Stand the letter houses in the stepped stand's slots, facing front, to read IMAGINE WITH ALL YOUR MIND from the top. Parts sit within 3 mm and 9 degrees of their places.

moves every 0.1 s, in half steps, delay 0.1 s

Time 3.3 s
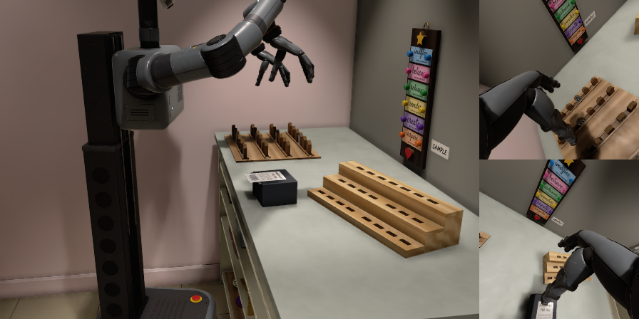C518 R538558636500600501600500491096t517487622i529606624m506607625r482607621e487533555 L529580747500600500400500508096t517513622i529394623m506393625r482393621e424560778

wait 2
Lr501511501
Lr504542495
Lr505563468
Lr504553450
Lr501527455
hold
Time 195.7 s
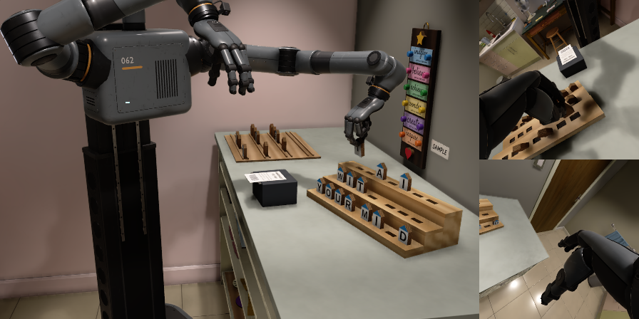C518 R492542508501600500563500422096t517487622i529606623m506607625r482607621e398517488 L586601605509599509590488541007t516464623i525441624m506441624r486457557e536548659

hold
hold
hold
hold
hold
L501526503510504491500
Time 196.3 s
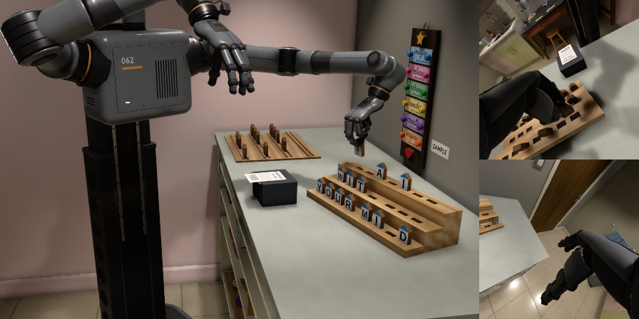C518 R492542508501600500563500422096t517487622i529606623m506607625r482607621e398517488 L586601605509599509590488541007t516464623i525441624m506441624r486457557e536548659

L500552504520508482500
L494552498523508479500
L491534490521504480500
L490520487514502486500
L491512486
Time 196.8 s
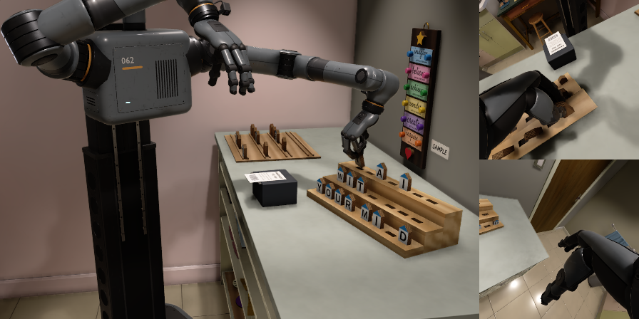C518 R492542507500600500563500422096t517487622i529606623m506607625r482607621e398517488 L585612604525593526589467533007t516464623i525441624m506441624r486457557e536551658

L494508489497500501500
L500504496492498505500
L504504506482498512500
L509504514473498520500
L514506518472498523500
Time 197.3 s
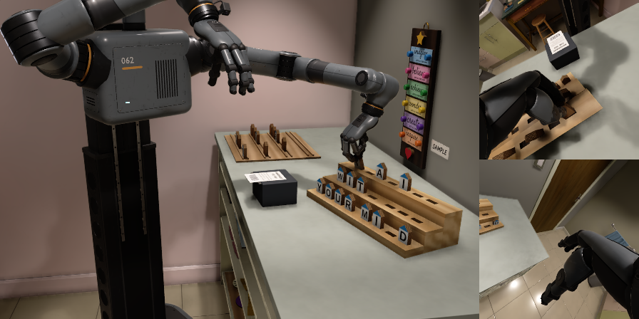C518 R492542508501600500563500422096t517487622i529606623m506607625r482607621e398517488 L586613604517597515590478537007t517465623i525441624m506442624r486457557e535552659

L514510518475498525500
L509508510485500516500
hold
hold
L498498499500500500500
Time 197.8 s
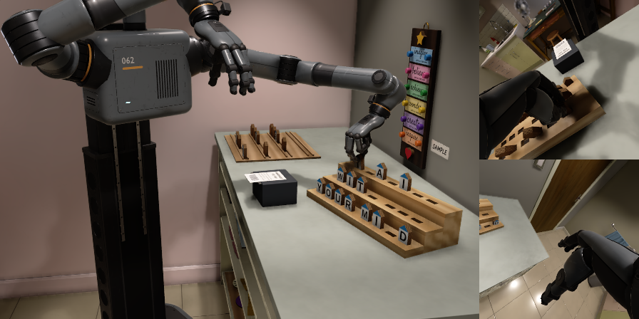C518 R492542507501600500563500422096t517487622i529606623m506607625r482607621e398517488 L587615606506600503592494539007t517465623i525441624m506442624r486457557e536555657

L500498500
hold
hold
hold
hold
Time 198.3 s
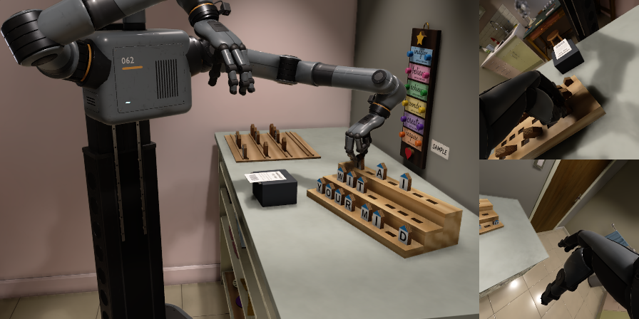C518 R492542508500600500563500422096t517487622i529606623m506607625r482607621e398517488 L587615606506600503592494539007t517465623i525441624m506442624r486457557e536555657

L499498502
hold
hold
hold
Lt502489496i500506498m500506497
Lt499500500i500501500m500501500
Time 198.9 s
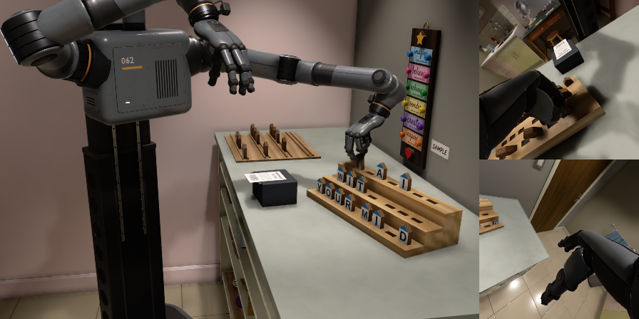C518 R492542508501600500563500422096t517487622i529606623m506607625r482607621e398517488 L587614606506600503592494539007t517465623i525441624m506442624r486457557e536555657

L500498500t500501500i500499500m500499500
Lt500501500i500498500m500498500
Lt500501500i500497500m500498500
Lt500502500i500497500m500497500
Lt500503500
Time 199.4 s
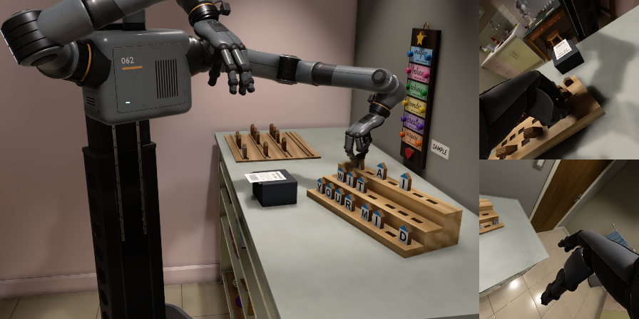C518 R492542508501600500563500422096t517487622i529606623m506607625r482607621e398517488 L587614606506600503592494539013t517468623i525438625m506439625r486457557e536555657

Lt500502500m500497500r500501502
Lr500501505
Lt500501500r500502506
Li500499500r500502506
Lr500501505
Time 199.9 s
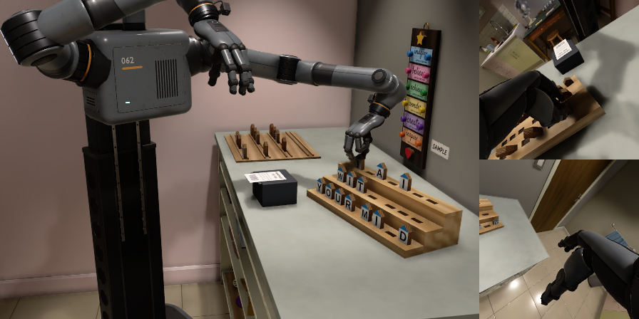C518 R492542508501600500563500422096t517487622i529606623m506607625r482607621e398517488 L587614606506600503592494539017t517470623i525436625m506436625r487459562e536555657

Lr500500504
L500496500
L500490500
L500480500499500502500
L499468502498500506500
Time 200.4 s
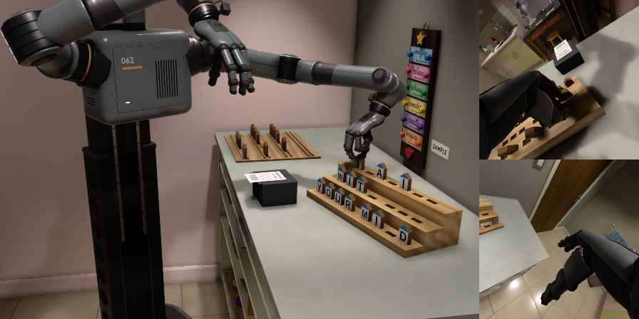C518 R492542508501600500563500422096t517487622i529606623m506607625r482607621e398517488 L587612606505600503592494539018t517470623i525436625m506436625r487459566e536554657

L499454502495500509500
L495456517495488509500t500502500i500499500m500499500
L486470546498466506500e478446562
L478482567499450502500
L478488567500454500500
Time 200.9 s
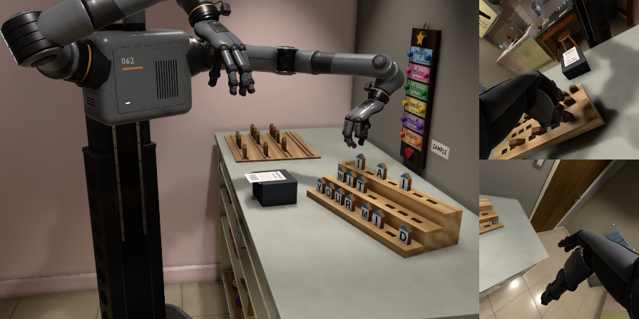C518 R492542507500600501563500422096t517487622i529606623m506607625r482607621e398518488 L585603614500600500582500558021t516472623i525435625m506435625r487459566e532543668

R499498504 L481496555500464500500
L484502541500468500500
L485504537499470502500e466468538
L484504541499470502500e463500546
L480506561499462502500e442538567
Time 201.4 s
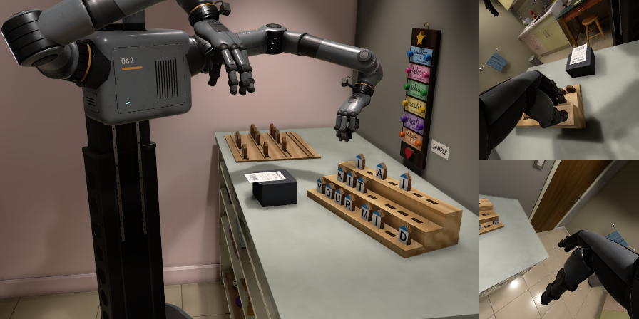C518 R492542507500600501563500422096t517487622i529606623m506607625r482607621e398517488 L580603626500600500560500580021t516472623i525435625m506435625r487459566e522532680

L473506586500446500500e409560589
L467506607500434500500e383582590
L464506621500428500500e365592576
L463510623501426498500e363598549
L461514622502426501500e366604523
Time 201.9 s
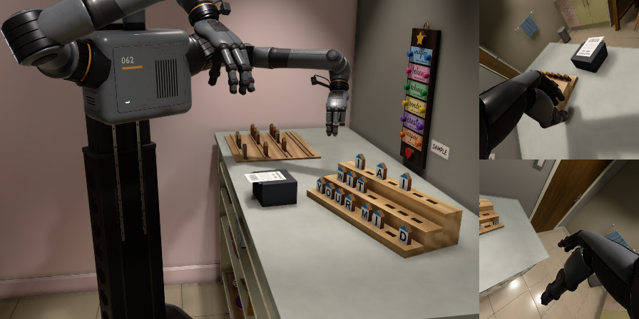C518 R492542508500600500563500422096t517487622i529606623m506607625r482607621e398517488 L572605654501600500504500600021t516472623i525435625m506435625r487459566e491553700

R499500497 L462514618502430501500e381604497
L462518620500432500500e397594479
L460518620499434502500e412574472
L458518619499438502500e423544477
L462518618500442500500e439538474
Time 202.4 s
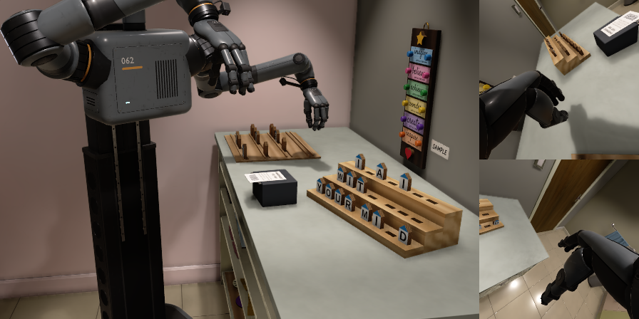C518 R492542508500600500563500422096t517487622i529606623m506607625r482607621e398517488 L561609687500600500445501583021t516472623i525435625m506435625r487459566e464574696

L462520620502442501500e450532474
L462520618499444502500
L462518618500446500500
L462520618502450501500
L462520620502452501500
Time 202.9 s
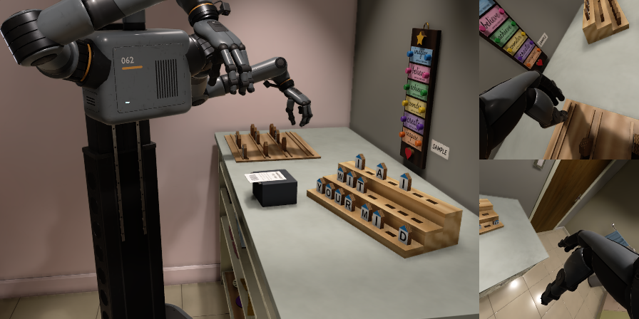C518 R492542508501600500563500422096t517487622i529606623m506607625r482607621e398517488 L550614719500600500411500545021t516472623i525435625m506435625r487459566e453578692

L462518620500454500500
L462518618500456500500
L464520621502458501500
L464520619502462501500
L464518615502464501500
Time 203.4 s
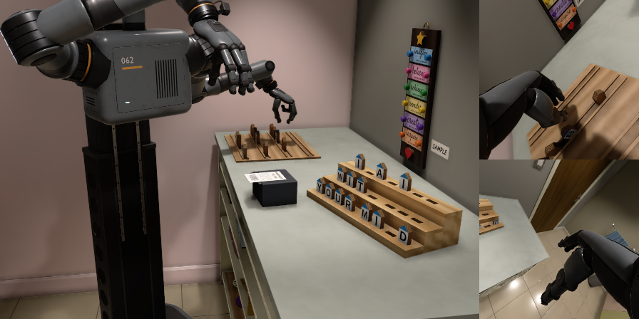C518 R492542508501600500563500422096t517487622i529606623m506607625r482607621e398517488 L538619755500600499400500502021t516472623i525435625m506435625r487459566e453576694

L469516602502470501500
L475514585501476498500
L484510563501484498500
L490506541502490501500
L496502520
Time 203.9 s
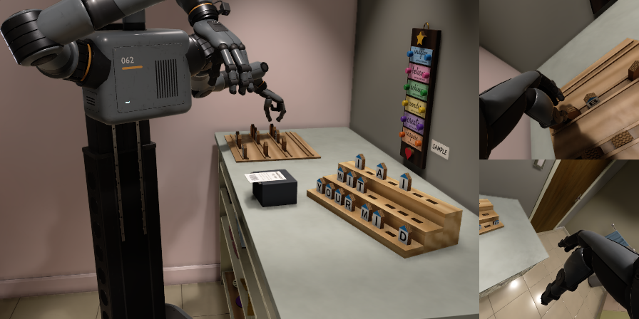C518 R492542508501600500563500422096t517487622i529606623m506607625r482607621e398517488 L533622773500600499401500485021t516472623i525435625m506435625r487459566e460571698

hold
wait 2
L500500500
hold
hold
L505518493500498500500
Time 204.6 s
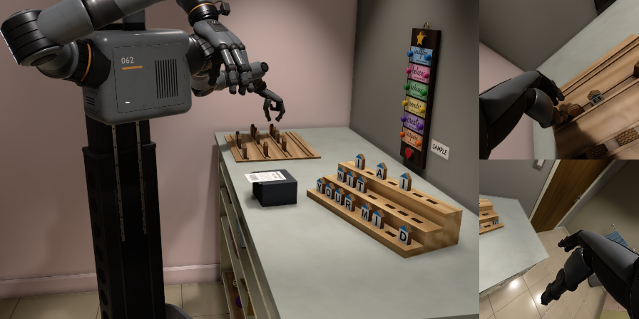C518 R492542508501600500563500422096t517487622i529606623m506607625r482607621e398517488 L533622773500600500401500485021t516472623i525435625m506435625r487459566e461571698

L507536488
L506544485500498500500
L504542489t500498500i500503500m500503500
L503534493t500495500i500505500m500506500
L501522498
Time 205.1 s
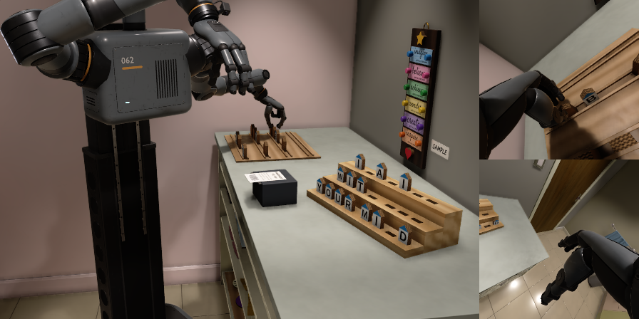C518 R492542508501600500563500422096t517487622i529606623m506607625r482607621e398517488 L534632771499600500401499484019t516471623i525436625m506436625r487459566e462575696

L498510499t500496500i500505500m500506499
Lt500496500i500505500m500506499
L500500500t500501500i500505500m500501500
Lt500499500i500501500
Lt501489497i500504498m500504498r500500499
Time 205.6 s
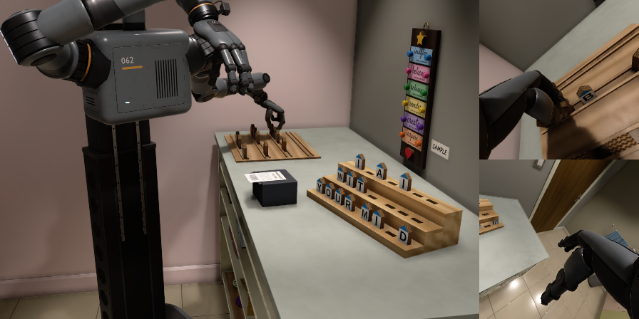C518 R492542508501600500563500422096t517487622i529606623m506607625r482607621e398517488 L534633770500600500401500484011t516469624i524442625m506442625r487459566e462575695

L500498500t503479492i499508496m500509495r500500497
L500478500t503474490i499512495m500512494
L500454496500502500500m500512494r500500497
L504430484500522500500i499513495r500500497
L509414467500546500500m500512494
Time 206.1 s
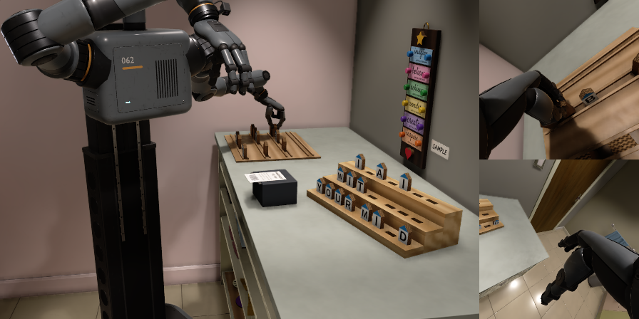C518 R492542508500600500563500422096t517487622i529606623m506607625r482607621e398517488 L534625769500600500401500490007t516465623i525442624m506442624r487459563e460573697

L517406445500564500500r500500497e511476515
L526408422500572500500e518486509
L533420405498574499500r500500497
L534430395498572499500
L535442389497570501500
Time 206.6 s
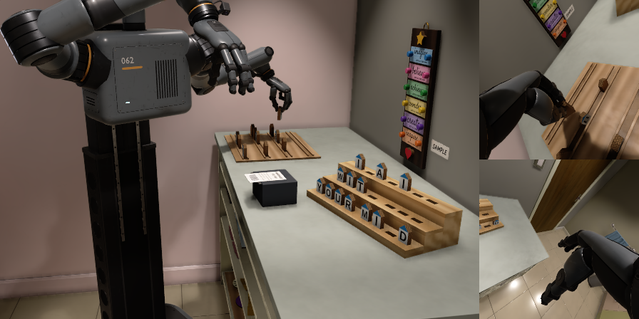C518 R492542508500600500563500422096t517487622i529606623m506607625r482607621e398517488 L540605751500600501410500544007t516465623i524442624m506442624r487459559e462568699

L537450383499570502500r500499498
L538458382500568500500
L540462380498566499500e530488505
L541468379497564501500r500498499e534482507
L539470378497562501500
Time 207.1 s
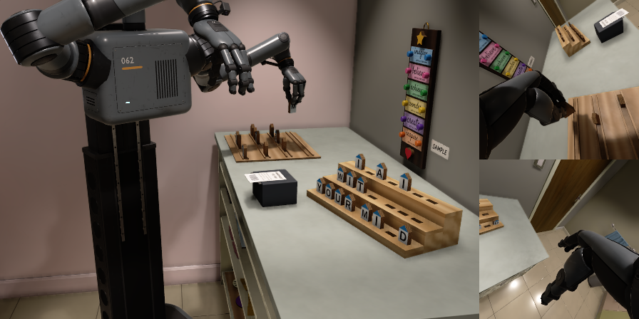C518 R492542508500600500563500422096t517487622i529606623m506607625r482607621e398517488 L551592717500600501458499591007t516465623i524442624m506442624r487458556e469565701

L539474378497558501500
L540478376498558499500
L540482376500556500500e560486495
L539484378500552500500e561470498
L539488378498550499500e563454499
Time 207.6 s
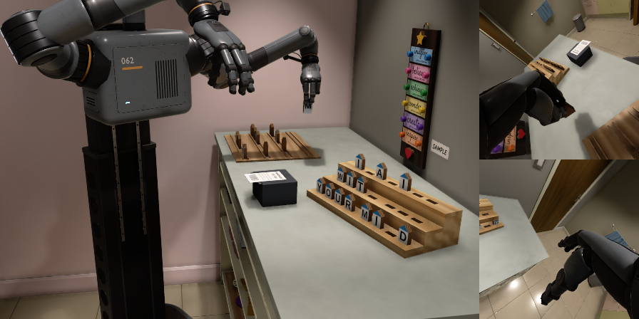C518 R492542508500600500563500422096t517487622i529606623m506607625r482607621e398517488 L561587688500600501504499600007t516465623i524442624m506442624r486457556e484561700

L539490378498550499500e573458490
L538494380500548500500e580470477
L539494378498546499500e584456473
L540498376498544499500e585450464
L539502378498542499500e587452452
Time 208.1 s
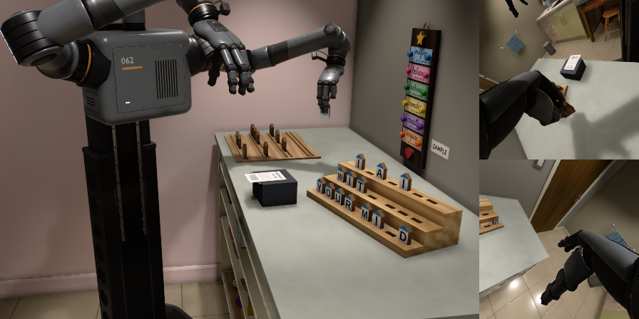C518 R492542508501600500563500422096t517487622i529606623m506607625r482607621e398517488 L571585655500600500547500588007t516465623i524442624m506442624r486457556e505549694

L538504380498538499500e585464441
L537508383498536499500e586470428
L534508397498532499500
L529510410498526499500
L526512418499522497500
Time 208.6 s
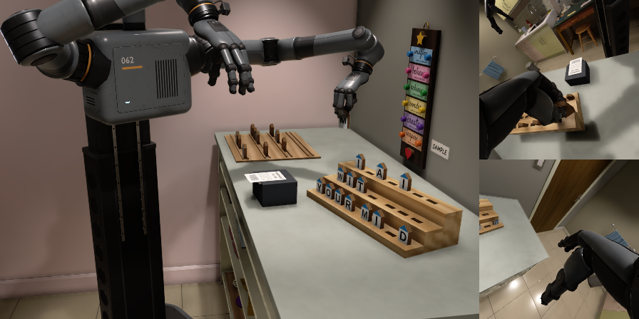C518 R492542507501600500563500422096t517487622i529606623m506607625r482607621e398517488 L581587625499600501574500567007t516465623i524442624m506442624r486457556e526540676

L527516420501522496500
L527520420501522496500
L526524416504520495500
L524534417507520492500e534536419
L521542424511520489500e527518425
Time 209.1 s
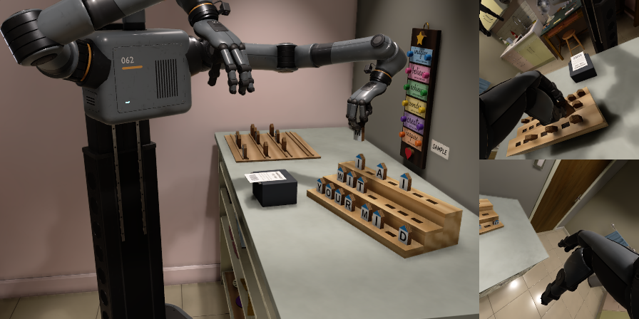C518 R492542508501600500563500422096t517487622i529606623m506607625r482607621e398517488 L588592604502600503586497551007t516465623i524442624m506442624r486457556e538548656

L515542446509516488500e520510443
L507536471505510491500
L502524490
L501510498501502498500
hold
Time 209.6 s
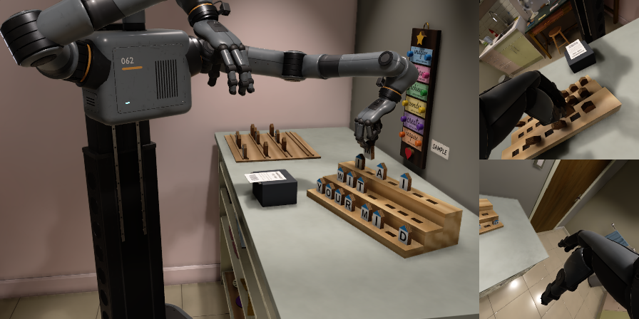C518 R492542508501600500563500422096t517487622i529606623m506607625r482607621e398517488 L591601594509599509590488541007t516465623i524442624m506442624r486457556e540551647

R500500500 L499500502
L498500499
hold
hold
hold
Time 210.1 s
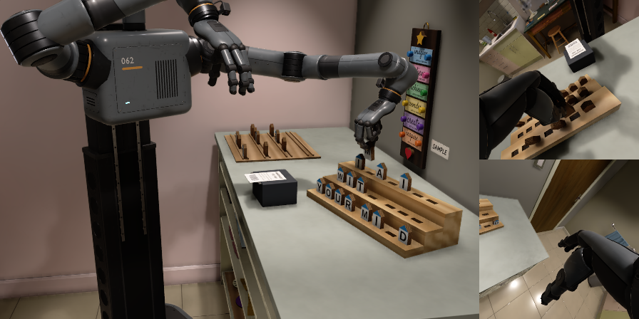C518 R492542508501600500563500422096t517487622i529606623m506607625r482607621e398517488 L591601594509599509590488541007t516465623i524442624m506442624r486457556e540551647

L503526499510504491500
L503552497520506482500
L497552492523506479500
L492536488521504478500
L490520487514502486500
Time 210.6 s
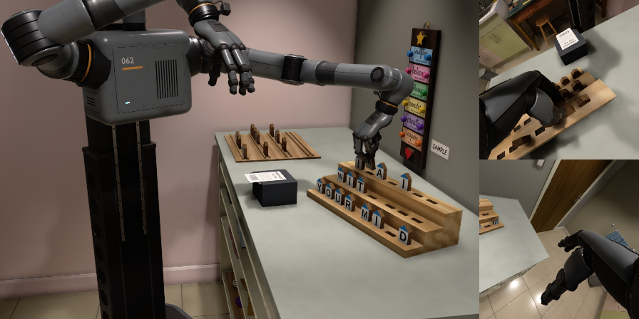C518 R492542508500600500563500422096t517487622i529606623m506607625r482607621e398517488 L591611593523594524589470534007t516465623i524442624m506442624r486457556e540554646

L492510488
L495506490497500501500
L498506495492500505500
L504504506482498512500
L511504515476498518500
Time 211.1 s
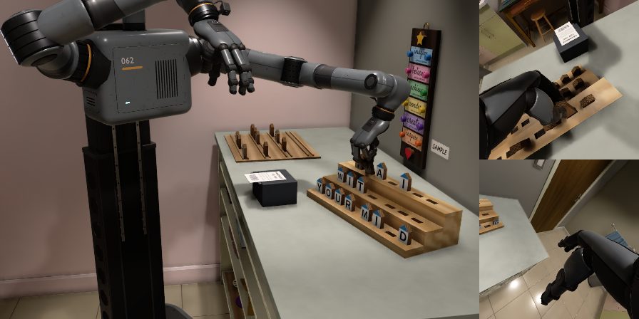C518 R492542508501600500563500422096t517487622i529606623m506607625r482607621e398517488 L590613591521596520589473536007t516465623i525442624m506442624r486457556e540555646

R500500500 L516508519472498523500
L515510517473498526500
L509506510485500518500
hold
L498500499500500500500
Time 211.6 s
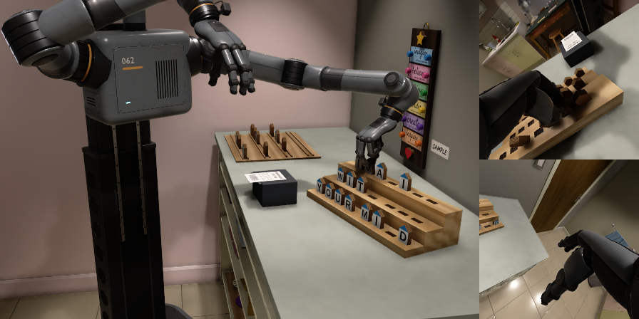C518 R492542508500600500563500422096t517487622i529606623m506607625r482607621e398517488 L593615594505600503592494539007t516465623i524442624m506442624r486457556e540557643

hold
Lt503482494i499510496m500509496
Lt501494498i500503499m500503499
Lt500501500i500499500m500499500
Lt500501500i500499500m500499500
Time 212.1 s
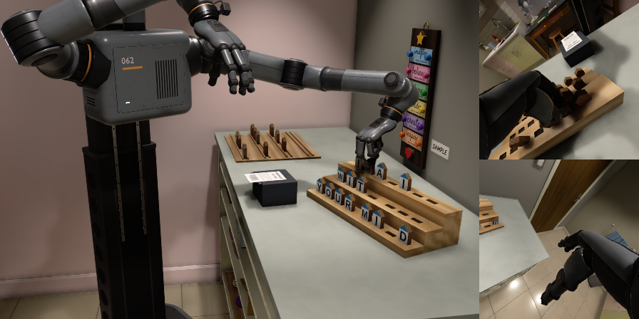C518 R492542508500600500563500422096t517487622i529606623m506607625r482607621e398517488 L593615594505600503592494540009t516467623i525441625m506442625r486457556e540557643

Lt500501500i500498500m500498500
Lt500502500i500498500m500498500
Lt500503500i500497500m500497500
hold
Lt500501500i500498500m500497500r500502504
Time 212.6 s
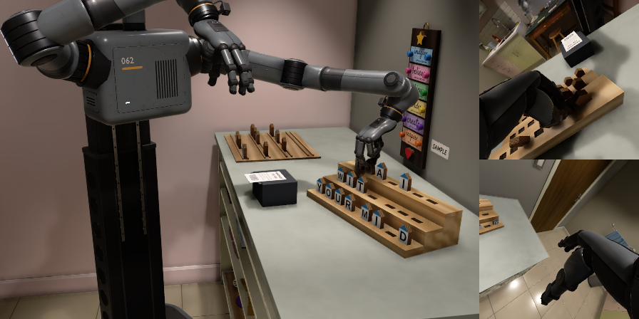C518 R492542508501600500563500422096t517487622i529606623m506607625r482607621e398517488 L592615594506600503592494540016t516470623i525438625m506438625r486457556e540557643

Li500498500r500503506
Lr500502507
Lr500501506
L500498500r500500505
L500496500
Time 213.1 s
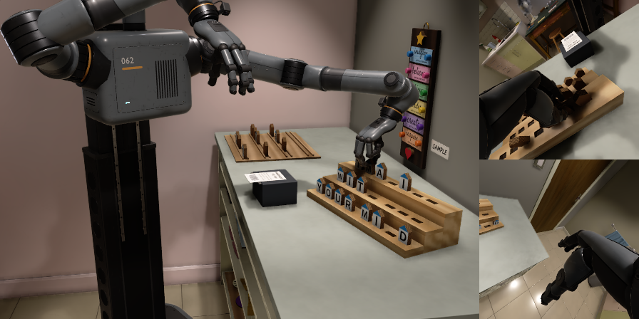C518 R492542508501600500563500422096t517487622i529606623m506607625r482607621e398517488 L593615594505600503592494540018t516470623i525436625m506436625r487460565e540557643

L500494500r500500502
L500486500
L499474502499500502500
L499460502495500507500
L503452508494500510500t501502501i500499500m500498500
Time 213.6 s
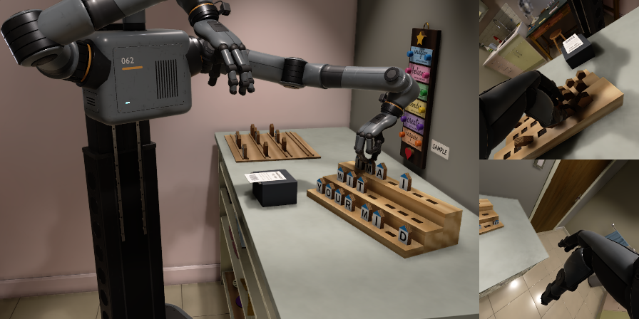C518 R492542508501600500563500422096t517487622i529606623m506607625r482607621e398517488 L592609594503600502592496540018t516470623i525436625m506436625r487460567e540555644

L516460536495498507500
L528474571499494504500
L532490600500490500500
L530502615500488500500e495478535
L523510623502484501500
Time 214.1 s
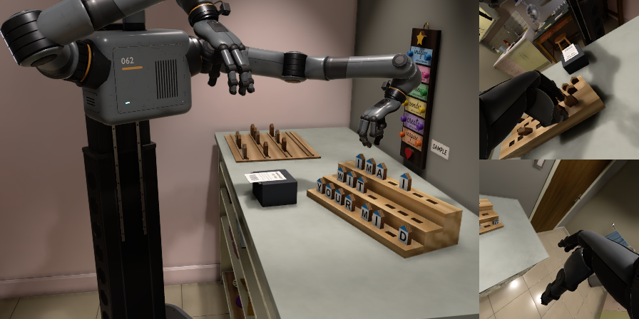C518 R492542508501600500563500422096t517487622i529606623m506607625r482607621e398517488 L599603614500600499589500546021t517472624i525435625m506434625r487460567e540550649

L514512624502480501500
L500516622500478500500
L484516623500474500500
L470516621500470500500
L461514616500470500500e455450581
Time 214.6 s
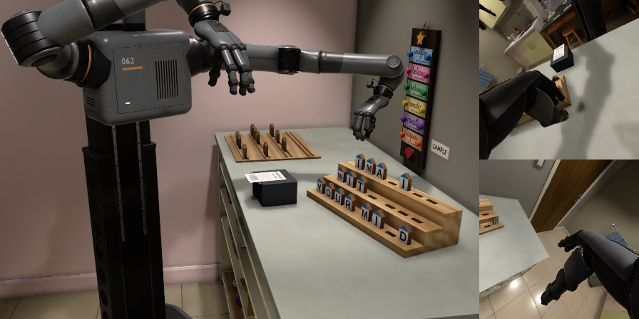C518 R492542508500600500563500422096t517487622i529606623m506607625r482607621e398517488 L597608647500600499576500565021t517472624i525435625m506434625r487460567e533545666

Re500498500 L454514600500470500500e459434566
L452512584502470501500
L455512571502474501500
L465508551499480502500
L474506535499484502500
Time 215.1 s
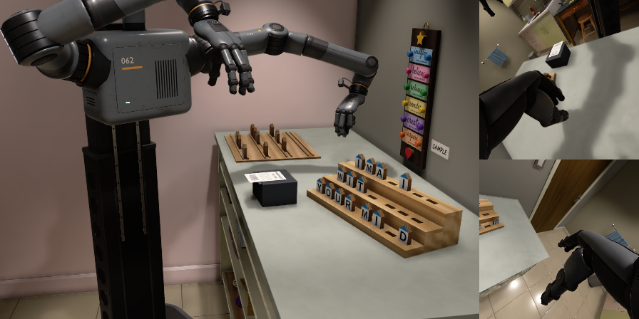C518 R492542508501600500563500422096t517487622i529606623m506607625r482607621e398517488 L586610668501600500558500581021t517472624i525435625m506434625r487460567e524529677

L478506530499486502500
L476506527500488500500
L477506525500488500500
L474506522501488503500e476498529
L474506528501486503500e447528570
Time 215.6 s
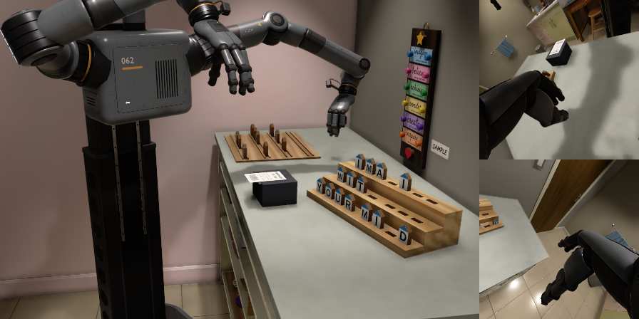C518 R492542507500600500563500422096t517487622i529606623m506607625r482607621e398517488 L581612674500600500548500587021t517472624i525435625m506434625r487460567e522522678

L458504552500476500500e409548602
L441506569499464497500e377566611
R499498504 L427506583501454498500e356578599
L417508581501446498500e349588572
R499500497 L409512580500440500500e344586547
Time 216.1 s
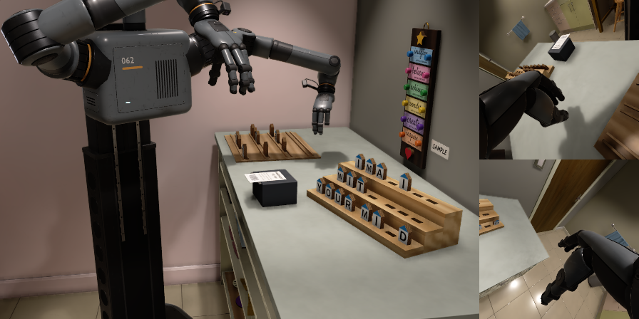C518 R492542508500600500563500422096t517487622i529606623m506607625r482607621e398517488 L564614692500600500515500599021t517472624i525435625m506434625r487460567e489540703

L406514577500438500500e344580521
R499500497 L402514576500434500500e350572499
L398514574499430502500e355568480
L396514573499426502500e364564462
L397514571500424500500e377574441
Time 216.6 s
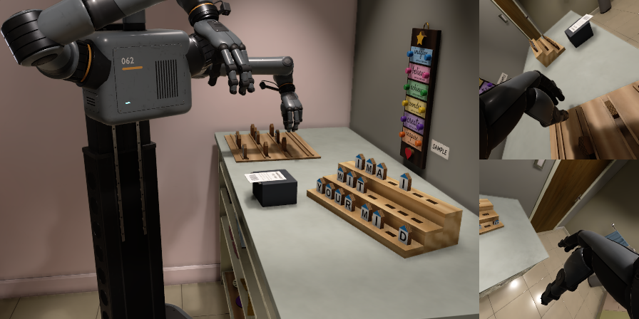C518 R492542508500600500563500422096t517487622i529606623m506607625r482607621e398517488 L538617712500600500454500589021t517472624i525435625m506434625r487460567e450559701

L398512570500422500500e393586422
L397514567500420500500e413590408
L395514564500416500500e436588400
L396514563499414502500e455578401
L405512557499420502500e477568410
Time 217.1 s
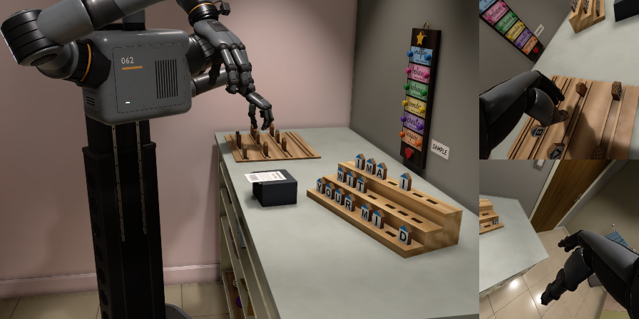C518 R492542508500600500563500422096t517487622i529606623m506607625r482607621e398517488 L510620730500600500405500532021t517472624i525435625m506434625r487460567e428581677

L421510549500430500500e500560423
L439510536500444500500e512552440
L458508526499460502500e518538460
L476504517499476502500e519526478
L491502507502490501500e518516488
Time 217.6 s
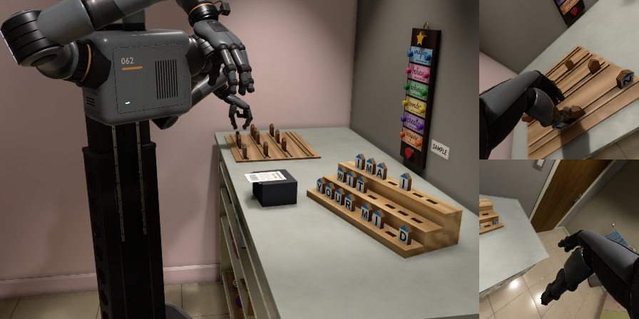C518 R492542508501600500563500422096t517487622i529606623m506607625r482607621e398517488 L495622739500600500401500486021t517472624i525435625m506434625r487460567e431593663

Le511510494
hold
L502498501
hold
hold
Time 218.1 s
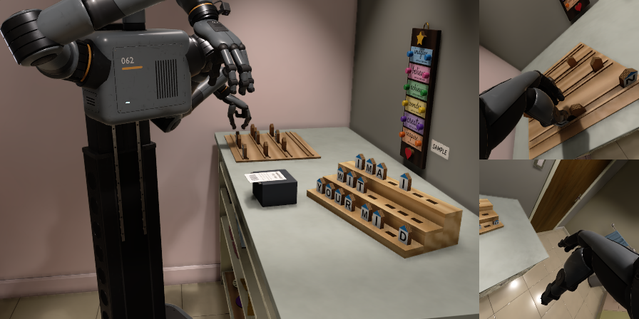C518 R492542508501600500563500422096t517487622i529606623m506607625r482607621e398517488 L495622740500600501401500485021t517472624i525435625m506434625r487460567e432595662

hold
L502518490498498499500e515516484
L505536483498496499500e527530470
L507546481500496500500e531532465
L506542485t500495500i500503500m500503500e531528469
L503532493t500493500i500505500m500506500e528520479
